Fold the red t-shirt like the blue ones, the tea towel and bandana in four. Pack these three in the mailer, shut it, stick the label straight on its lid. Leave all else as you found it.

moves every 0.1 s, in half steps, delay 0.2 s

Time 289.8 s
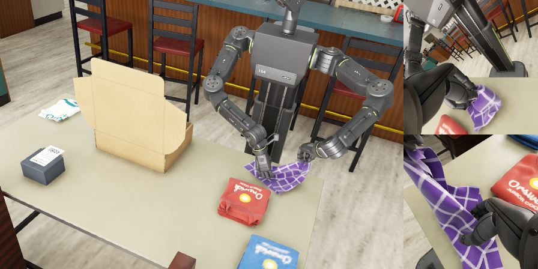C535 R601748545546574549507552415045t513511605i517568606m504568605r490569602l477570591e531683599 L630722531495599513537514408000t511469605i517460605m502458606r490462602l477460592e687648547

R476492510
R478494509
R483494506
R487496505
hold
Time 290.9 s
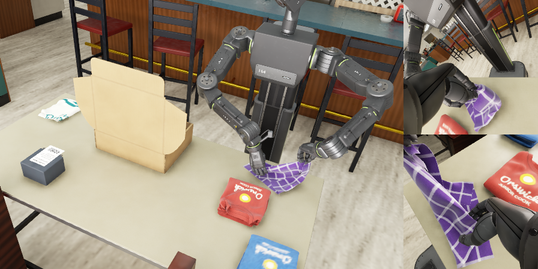C535 R595746547546574549507552415044t513511605i517568606m504568605r490569602l477570591e525682602 L630722531495599513537514408000t511469605i517460605m502458606r490462602l477460592e687648547

R498506505493504504500t500504500i500494500m500495500r500495500l500494500
R498506505494504505500t500504500i500494500m500495500r500495500
R498506505494504505500t500504500i500494500m500495500r500495500l500495500
R498506505t500504500i500493500m500495500r500495500l500495500
R499504503496502502500t500505500i500494500m500495500r500495500l500495500
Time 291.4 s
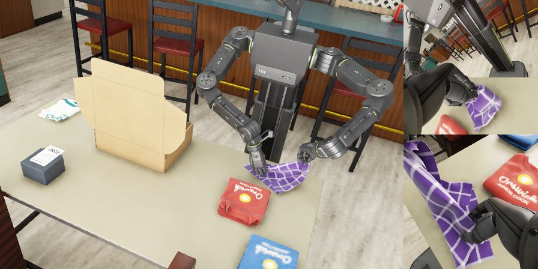C535 R595748547546577545504549413029t513518605i517559606m504560605r490561602l477560591e524682602 L630722531495599513537514408000t511469605i517460605m502458606r490462602l477460592e687648547

R500504500t500505500i500493500m500495500r500494500l500495500
R498502496t500505500i500493500m500495500r500494500l500495500
R500502496t500505500i500493500m500495500r500494500l500496500
R499502494t500505500i500493499m500495500r500494500l500496500
R500502496t500505500i500493499m500495500r500494500l500495500
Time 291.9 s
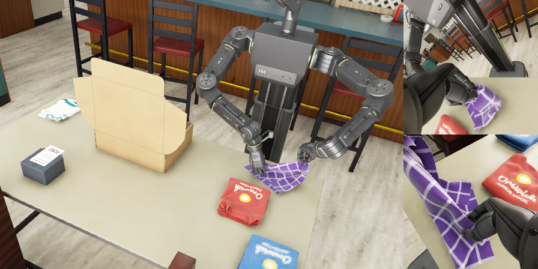C535 R595749547545579542502547412014t513524605i517549606m504552605r490553602l477553592e524683603 L630722531495599513537514408000t511469605i517460605m502458606r490462602l477460592e687648547

R498502496t500505500i500494499m500495500r500494500
R499500498t500505500i500495499m500495500r500494500l500495500
Rt500506500m500495500r500494500l500495500
Rt500507499m500495500r500494499l500495500
Rt500509499m500495500l500495500
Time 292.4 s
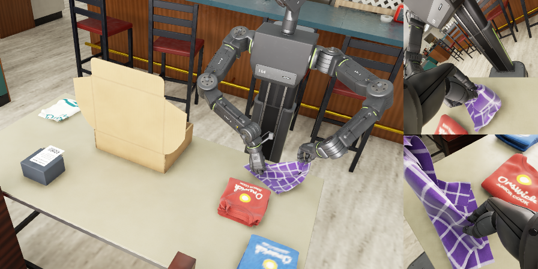C535 R595750546545579542502547412001t513530605i518541605m504545605r490544603l477547592e526683602 L630722531495599513537514408000t511469605i517460605m502458606r490462602l477460592e687648547

Rt500509497i500496498m500498499
Rt501518493i499491496m500496497
Rt502527489i498486494m500493496
Rt503529487i498486493m500492496
Rt503529488
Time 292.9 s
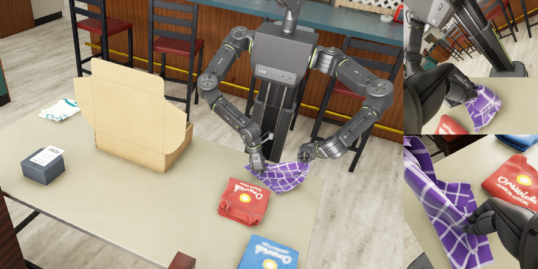C535 R595750545545579542502547412000t513530606i518541605m503542606r490538602l476540592e526683602 L630722531495599513537514408000t511469605i517460605m502458606r490462602l477460592e687648547

hold
Rm502495497
hold
hold
hold
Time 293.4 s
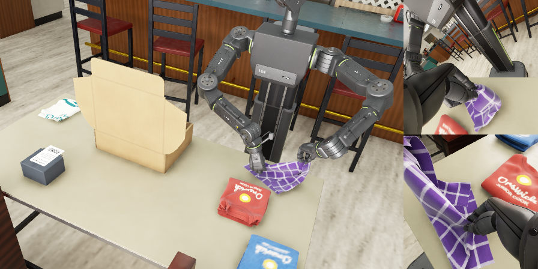C535 R595750545545579542502547412000t513533605i517543606m502540605r490538602l476540592e526683602 L630722531495599513537514408000t511469605i517460605m502458606r490462602l477460592e687648547

R497494504498500501500 L497494504500498500500
R496486506496500502500 L497490504500496500500
R491472509496500505500 L496480505500490500500
R488458511492500506500 L492472506499484498500
R482446514491502509500e467464501 L490462507497480499500
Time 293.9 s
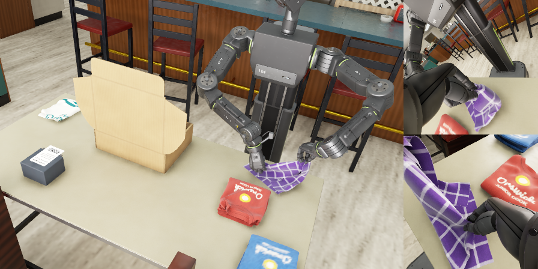C535 R595749546544579542501546411000t513534605i518543606m503541605r490538602l476540592e525683602 L630721531495599513538514408000t511469605i517460605m502458606r490462602l477460592e687648547

R479436515489502510500 L488456508496476497500
R477430516489502510500 L489452510497474499500e524474512
R477428516489502510500 L487452509497472499500
R477428516489500510500 L487452509497470499500
R479428515488500513500 L487454509496468497500
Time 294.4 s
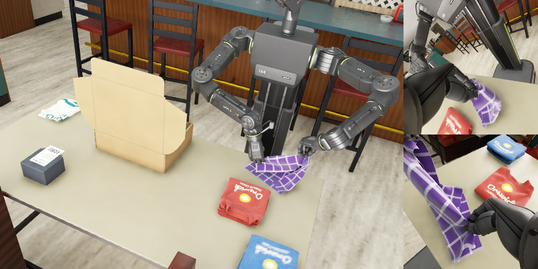C535 R591738548540585536497540408000t513534605i518543606m503540605r490538602l476540592e519676603 L628714532494599510551512415000t511469605i517460605m502458606r490462602l477460592e691644549

R478428514488500513500 L486454507496468497500
R476428514488502513500 L484454508498468496500
R475428513488500511500e474454506 L483454506499468498500
R475428513488500511500 L483454506499468498500
R477428512486500512500 L483454506498468496500e524492517
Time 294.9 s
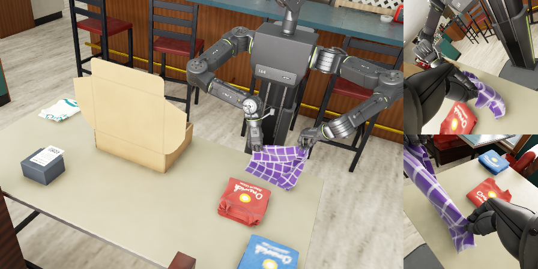C535 R586724550533590528494532405000t513534605i518543606m503540605r490538602l476540592e512668604 L626705532494600507568509427000t512469605i517460605m502458606r490462602l477460592e697640553

R477428512487502514500 L483454506496466497500
R480430513487502514500 L484454508496464497500
R480432513487500514500e486442503 L484456508496464497500
R481436512486500512500e485434505 L485458510498464496500
R480442510486500512500e487424505 L486460507499462498500
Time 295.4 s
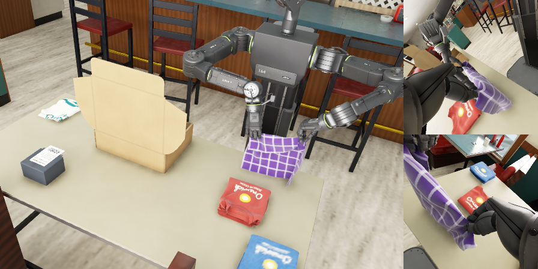C535 R582710552525595519490522403000t513534605i518543606m503540605r490538602l476540592e508659606 L622696533495600503584506445000t512469605i517460605m502458606r490462602l477460592e702637556

R482444509485498510500e489426505 L488462508499462498500e510490511
R485450510487498509500e492438506 L488466508499462498500e515486517
R485450510487498509500e493450508 L490464507498462496500e513482516
R487452509488498511500e494448510 L490466507498462496500
R487454509486498512500e496444511 L490466507500462496500
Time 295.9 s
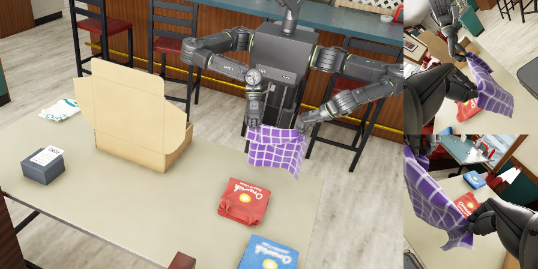C535 R578698553518598509490511401000t513534605i518543606m503540605r490538602l476540592e505646607 L620688534496600501595504469000t512469605i517459605m502458606r490462602l477460592e706635560

R488458508486500512500e499450507 L490468507501464497500
R490462507487500509500e500454509 L492472506501466497500
R492468506488500508500e499464507 L494476505499470498500
R494478505492500506500e502466508 L494484505499476498500e503502501
R494484505494500505500e503470505 L496488505499484498500e503508501
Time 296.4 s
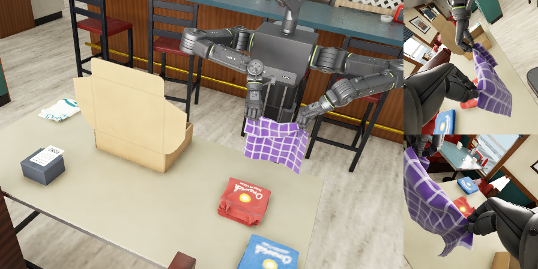C535 R575690554510599499490500400000t513533605i518542606m503540605r490538602l476540592e504634609 L618682535499600501600501495000t513469605i517459605m502459606r490462602l477460592e708630563

Re504478503 L497492504499490498500
hold
hold
hold
hold
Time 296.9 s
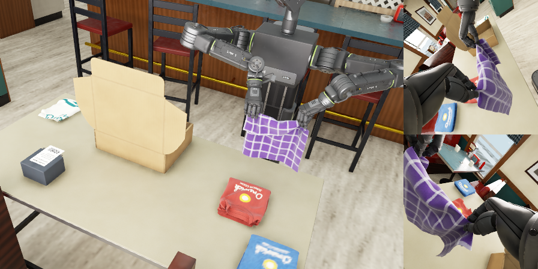C535 R575688554508600496490497401000t513533605i518542606m503540605r490538602l476540592e505630610 L618680535500600500600500503000t513469605i517459605m502459606r490462602l477460592e709631563

hold
hold
L497500504
hold
hold
hold
L500498504
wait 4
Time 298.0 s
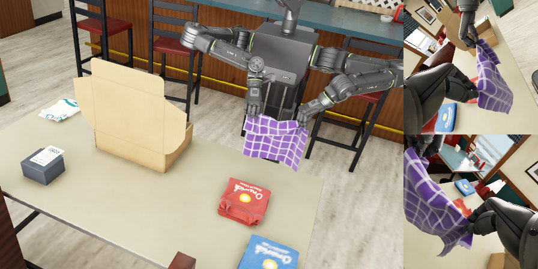C535 R575688554508600497490497401000t513533605i518542606m503540605r490538602l476540592e505630610 L618680535500600500600500503000t513469605i517459605m502459606r490462602l477460592e709631563

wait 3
R496500502500502500500 L496500502
R493502499500506500500 L491500500
R486506498500512500500e504490500 L486504498500498500500
R476510497501520502500e509474500 L478506496500496500500
R469514496501528502500e514466497 L472510494500494500500
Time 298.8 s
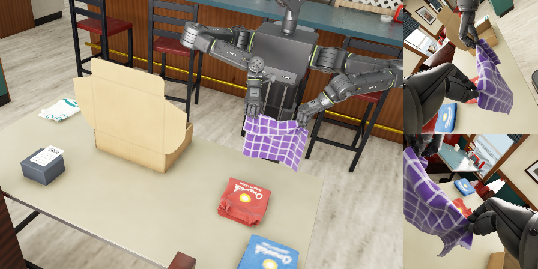C535 R574688554507600497489497401000t513533605i518542606m503540605r490538602l476540592e505630610 L617681535500600500600500503000t513469605i517459605m502459606r490462602l477460592e709631563

R463516494502532504500e518462495 L467512492498492501500
R462516492504534503500e521464494 L464514491498492501500
R460516491504536503500e523464493 L462514492498492501500
R460516491504536503500e525464492 L462514492500492500500
R459518494502536504500e527466491 L462514492500492500500
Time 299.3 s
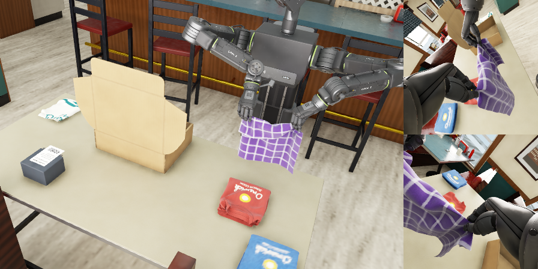C535 R568691552506600497470499405000t513533605i518543606m503540605r490538602l476540592e507624609 L611683533500600500600500507000t513469605i517459605m502459606r490462602l477460592e704629560

R459518494502536504500e524474490 L462514492500492500500
R461518493502536504500e525480487 L462514492498492501500
R460518491502538504500e527480486 L462514492498492501500
R460518491502536504500e524490486 L461514490498492501500
R460518491502536504500e518498486 L463514490500492500500
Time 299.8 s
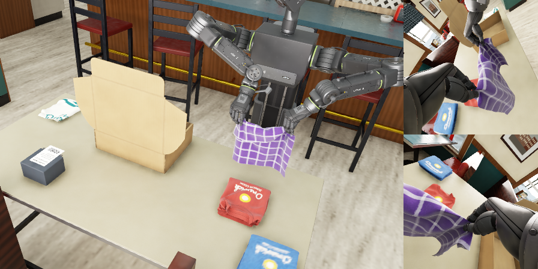C535 R560695550503600498447500415000t513534605i518543606m503540605r490538602l476540592e512618608 L604686531500600500599500513000t513469605i517459605m502459605r490462602l477460592e697627555

R461516493504536503500e520496486 L464514491500492500500
R463516494504534503500e524490486 L467512492500492500500
R466514495502530504500e522492486 L469512496498494501500
R475510495502522504500e516498487 L478508496498494501500
R483506497501516502500 L483506497
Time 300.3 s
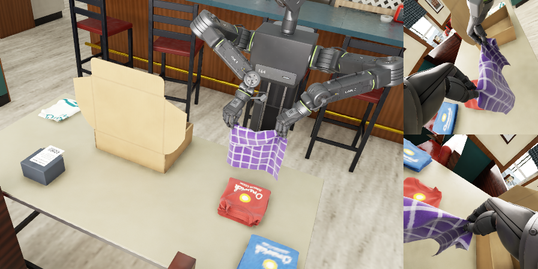C535 R552699548501600499428500431000t514534605i517543606m503540605r490538602l476540592e516616605 L597689529500600501598500518000t513469605i517459605m502459605r490462602l477460592e689625552

R491502500 L491502500
hold
hold
hold
hold
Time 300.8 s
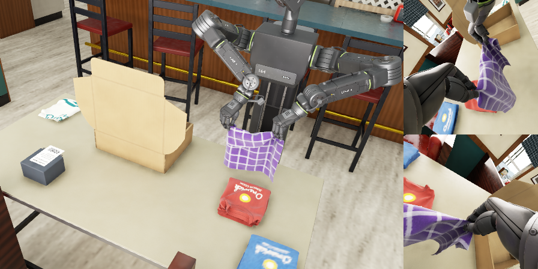C535 R549700547500600500422500437000t514534605i517543606m503540605r490538602l476540592e518616604 L594690528500600500598500520000t513469605i517459605m502459605r490462602l477460592e686624550

hold
hold
hold
R499500503500498500500
R499500503500492500500
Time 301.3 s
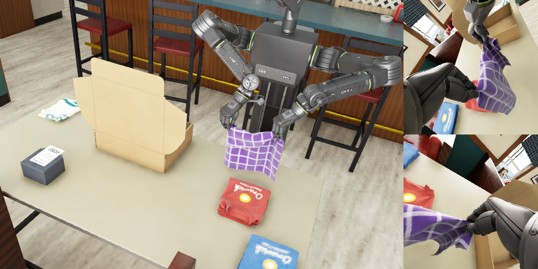C535 R549700547500600500422500437000t514534605i517543606m503540605r490538602l476540592e518616604 L594690528500600500598500520000t513469605i517459605m502459605r490462602l477460592e686624550

R499500503500484500500
R499498503498474501500
R499498503498466501500
R500498504500460500500
R499498503500458500500
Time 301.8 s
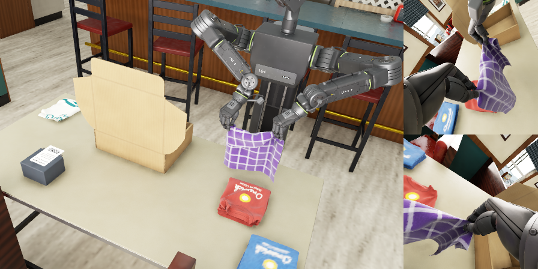C535 R549700547500600500430500428000t514534605i517543606m503540605r490538602l476540592e516616606 L594690528500600500598500520000t513469605i517459605m502459605r490462602l477460592e686624550

R499498503500456500500
R499498503500456500500e460522527
R499498503500454500500e453534531
R500500504500454500500e449540533
R499500503499454498500
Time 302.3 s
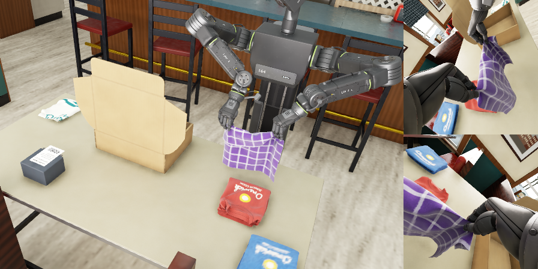C535 R549700547500600500454500411000t513534605i518543606m503541605r490538602l476540592e509618611 L594690528500600500598500520000t513469605i517459605m502459605r490462602l477460592e686624550

R499498503497456499500
R501498502499456498500
R501498502500456500500
R501500502500456500500e478514523
R499500503500456500500e476520523
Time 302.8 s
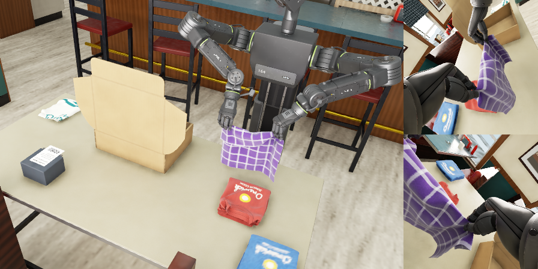C535 R549700547500600500481500402000t513534605i518543606m503541605r490538602l476540592e503622616 L594690528500600500598500520000t513469605i517459605m502459605r490462602l477460592e686624550

R499500503500456500500
R499498503500454500500
R499498503500454500500e486510516
R501498502499454498500e485516514
R501498502499456498500t503525488
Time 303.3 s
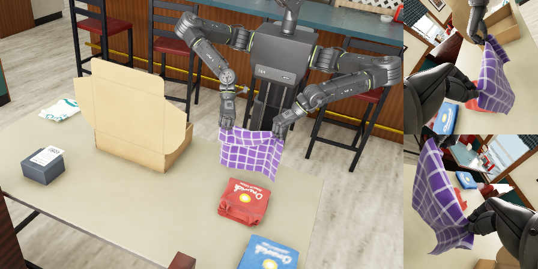C535 R549700547499600500515500401000t512534605i518543606m503541605r490538602l476540592e499624621 L594690528500600500598500520000t513469605i517459605m502459605r490462602l477460592e686625550

R501500502499456498500e488516511
R499498503500456500500e488524508
R499498503500454500500
R501498502498454501500
R501498502497458499500
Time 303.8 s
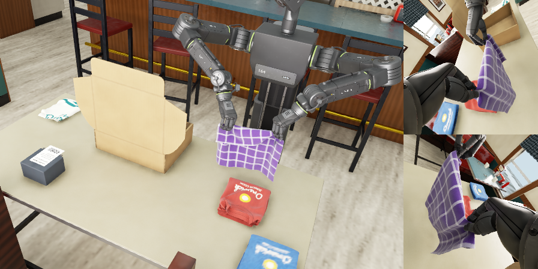C535 R549700547500600500542500409000t512535605i518543606m503541605r490538602l476540592e497627623 L594690528500600500598500520000t513469605i517459605m502459605r490462602l477460592e686624550

R501498502497464499500
R502500504500472500500
R502500504500480500500
R502500504500488500500
R501498502
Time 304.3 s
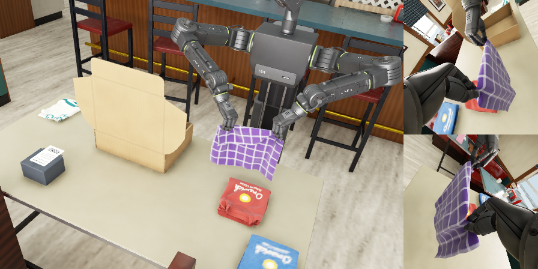C535 R549700547500600500564500424000t512535605i518543606m503541605r490538602l476540592e495632624 L594690528500600500598500520000t513469605i517459605m502459605r490462602l477460592e686625550

hold
hold
hold
hold
hold
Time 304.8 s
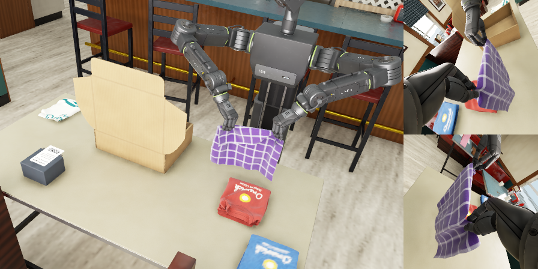C535 R549700547500600500566500425000t512535605i518543606m503541605r490538602l476540592e495633624 L594690528500600500598500520000t513469605i517459605m502459605r490462602l477460592e686625550

hold
R502500504
hold
hold
hold
hold
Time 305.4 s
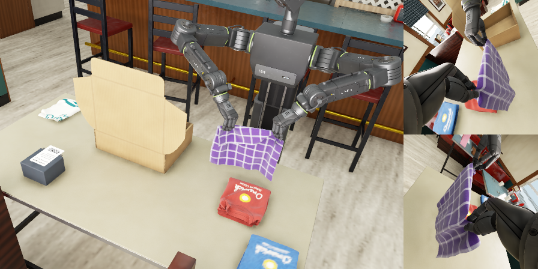C535 R549700547500600500566500425000t512535605i518543606m503541605r490538602l476540592e495633624 L594690528500600500598500520000t513469605i517459605m502459605r490462602l477460592e686625550

hold
hold
R499502498 L499498498500498500500
R499504494498500501500 L497500495
R496510484496502502500 L493502486496494502500
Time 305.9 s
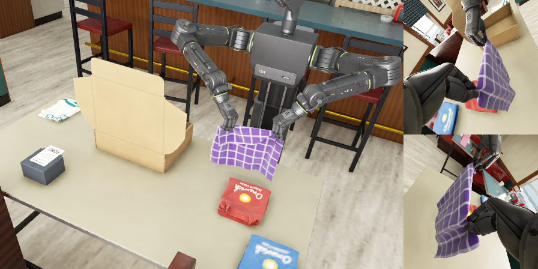C535 R549700547500600500566500425000t512535605i518543606m503541605r490538602l476540592e495633624 L594690528500600500598500520000t513469605i517459605m502459605r490462602l477460592e686625550

R493516477495504503500 L491506478495492503500
R493528477493504504500e511506478 L491514478492486502500
R495538482491506505500 L494522483490484503500e487506493
R500544500489506505500 L501530502489486505500e502518495
R507544519488506504500 L508536521489490505500e516534496
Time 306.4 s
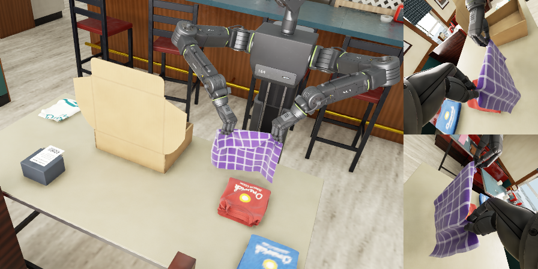C535 R548704543499600497565499424000t512535605i518543606m503542605r490538602l476540592e496634621 L592692524499600497597502525000t513469605i517459605m502459605r490462602l477460592e684625550

R515540535490504503500 L515538533491492505500e526544498
R519538542492502502500 L516538541493494504500e527546500
R521536545495502503500 L517534543493494504500e528542502
R521536545496502502500 L518534545e521536503
R519534546496502502500 L517532547497496504500e522532504
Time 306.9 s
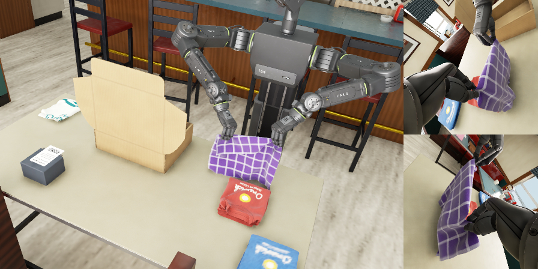C535 R549712547496599491563495422000t512535605i518543606m503541605r490538602l476540592e496635621 L594699528496600491595506532000t514469605i517459605m502459605r490462602l477460592e687630549

R520534548 L520532548499496503500
R520532548496502500500 L520532548499496503500
R522530547497504499500 L520530548498496501500
R521530545497504499500 L520532548498496501500
R521532545498504501500 L519532546498496501500
